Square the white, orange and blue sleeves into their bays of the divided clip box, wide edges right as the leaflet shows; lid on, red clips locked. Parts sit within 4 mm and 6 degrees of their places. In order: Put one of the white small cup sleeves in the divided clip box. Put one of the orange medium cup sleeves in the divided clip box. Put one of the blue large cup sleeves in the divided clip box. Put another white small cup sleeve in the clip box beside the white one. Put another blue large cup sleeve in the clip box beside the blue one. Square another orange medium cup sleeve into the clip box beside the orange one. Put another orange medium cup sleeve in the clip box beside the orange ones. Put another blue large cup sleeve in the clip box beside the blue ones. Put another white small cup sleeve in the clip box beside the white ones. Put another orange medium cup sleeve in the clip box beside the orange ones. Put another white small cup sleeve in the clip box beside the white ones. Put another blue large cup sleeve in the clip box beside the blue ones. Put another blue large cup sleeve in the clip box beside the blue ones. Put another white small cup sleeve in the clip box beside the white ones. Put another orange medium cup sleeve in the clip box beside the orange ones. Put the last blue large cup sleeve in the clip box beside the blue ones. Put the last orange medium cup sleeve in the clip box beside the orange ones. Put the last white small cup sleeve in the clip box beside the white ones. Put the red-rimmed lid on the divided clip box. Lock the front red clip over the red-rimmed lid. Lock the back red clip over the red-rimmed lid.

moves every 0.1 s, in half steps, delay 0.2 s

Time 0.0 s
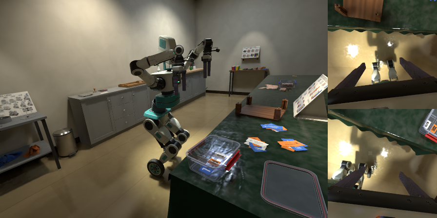C518 R526557508500600500453500412128e454511518 L590543581500600500453500412128e577494653

hold
R500496500 L500496500
R500484500e500484500 L500484500e500484500
R500470500e500468500 L500470500e500468500
R500458500e500458500 L500458500e500460500
R500448500e502454502 L500450500e496458497
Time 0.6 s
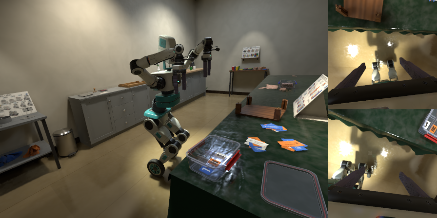C518 R526553508500600500453500412128e454507518 L590539581500600500453500412128e577491652

R500450500e502454502 L500450500e496458497
R500458500e500458500 L500456500e500460500
R500462500e500460500 L500462500e502460500
R500460500e500460500 L500460500e500460500
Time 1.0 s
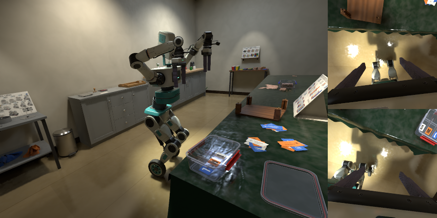C518 R525542508500600500453500412128e455498519 L590528581500600500453500412128e577481652

R500462500e500460500 L500462500e500460500
R500460500e500460500 L500460500e500460500
R500460500e500462500 L500462500e500460500
R500464500e500462498 L500464500e502460500
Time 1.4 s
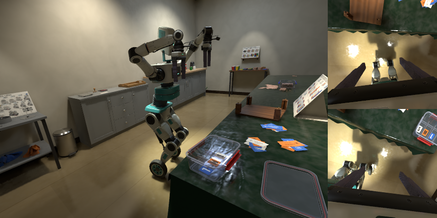C518 R525535508500600500453500412128e455491519 L590521581500600500453500412128e577475652

R500472500e497466495 L500472500e504460503
R500486500e498480498 L500484500e504474503
L500496500e502492502
hold
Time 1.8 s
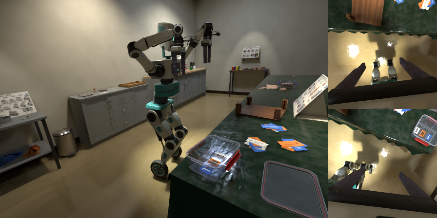C518 R525527508500600500453500412128e455483518 L590513581500600500453500412128e577466652

hold
hold
B500500499
L500500500 B500500494
B500500484
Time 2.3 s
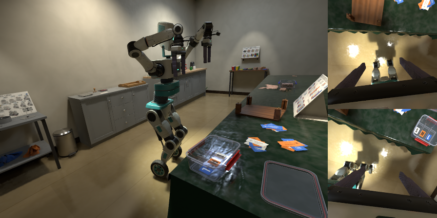C518 R525527508500600500453500412128e454482518 L590513581500600500453500412128e577465652

B500500474
R498500500 B500500464
R498500500 L498500498 B500500456
B500500448
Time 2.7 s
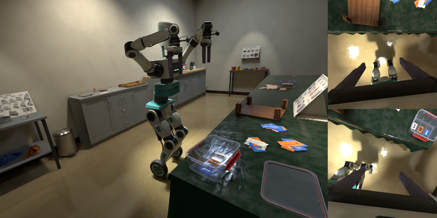C518 R516527506500600500447500415128e445482522 L586513574500600500447500415128e578465647

R498500500 B500500441
B500500434
B500500429
B500500425
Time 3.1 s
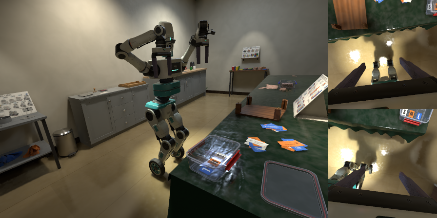C518 R491527505500600500432500426128e425482533 L573513559500600500433500426128e578465632

B500500423
B500500421
B500500421
B500500422
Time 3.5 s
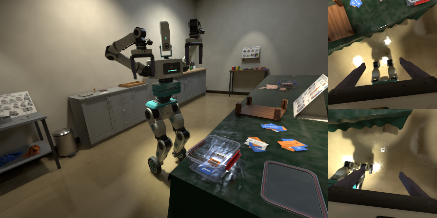C518 R460528510500600500417500444128e402482553 L552513544500600500417500444128e574465613

B500500424
B500500428
B500500433
B500500438
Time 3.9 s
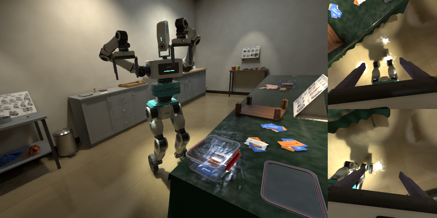C518 R430527522500600500406500465128e384482577 L528513534500600500406500465128e565465596

B500500445
B500500453
B500500462
B500500471
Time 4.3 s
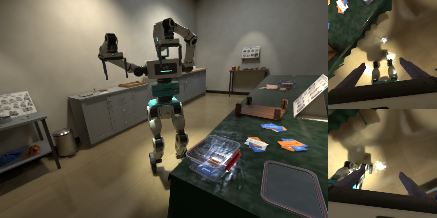C518 R413527534500600500402500480128e377482594 L511513530500600500402500480128e559465587

B500500480
R502500498 L502500500 B500500490
B504500494
B515500489
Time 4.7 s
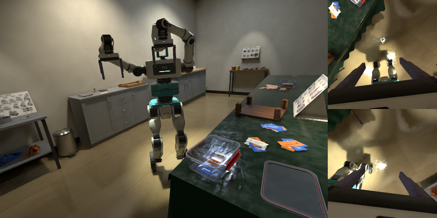C518 R405528541500600500401500488128e373482606 L502513529500600500401500488128e553465581

L501500496 B530499478
B543499467
B552498459
R498500500 L498502500 B557498456
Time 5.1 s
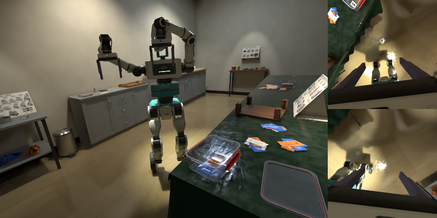C518 R400527536500600500400500494128e372482602 L496513518500600500400500494128e551465566

B558498455
L498500500 B555498457
B549498462
B538498470
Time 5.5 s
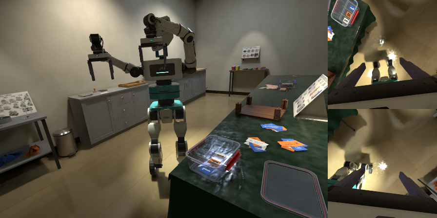C518 R388527524500600500400500508128e370482594 L481513493500600500400500508128e541465534

B525499480
R502498502 B511500492
R504498503 L503498505 B506500504
B513500515
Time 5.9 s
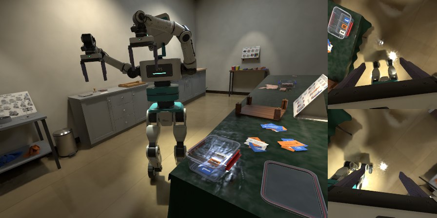C518 R381528519500600500401500515128e368482590 L472514482500600500401500514128e535465519

B526501526
R500504490 L502504490 B538501536
B548502544
B555503551
